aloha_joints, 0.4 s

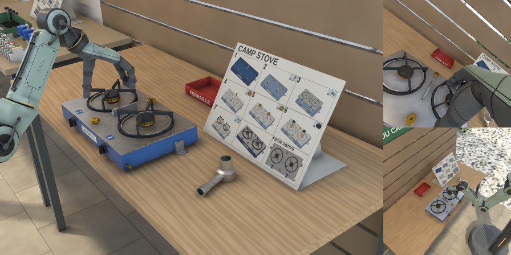R joints -22 16 124 -12 -105 13, 573 171 1009, 0 0 -100, 100 4 0, 111, tips 19 -9 149, 27 120 150, 5 122 150, -16 122 145. Torso joints 662. Base. Camera 176 -1106 1558, 41 78 -47, 87 -49 -6
[-0.375, 0.288, 2.170, -0.206, -1.829, 0.222, 0.97, 0.019, -0.009, 0.149, 0.027, 0.120, 0.150, 0.005, 0.122, 0.150, -0.016, 0.122, 0.145, 0.662, 0.000, 0.000, 0.000]

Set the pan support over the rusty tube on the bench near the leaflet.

[-0.323, 0.287, 2.145, -0.021, -1.758, 0.038, 0.69, 0.020, 0.008, 0.149, 0.027, 0.104, 0.150, 0.005, 0.105, 0.150, -0.016, 0.105, 0.145, 0.662, 0.000, 0.000, 0.000]
